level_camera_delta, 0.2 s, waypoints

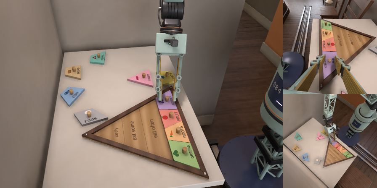R 109 648 757, -4 84 -55, -100 0 8, 44. Camera 698, 0 65 76, 100 0 0

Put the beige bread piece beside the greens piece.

R500490501500501500500
